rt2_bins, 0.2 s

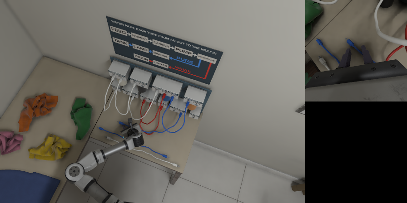R 741 201 40, 50 50 -71, 70 -71 -1, 32. Base. Camera 302 -85 1535, 39 10 -91, 24 -97 -1

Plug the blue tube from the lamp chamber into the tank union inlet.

0 135 137 116 126 128 126 180 128 128 128
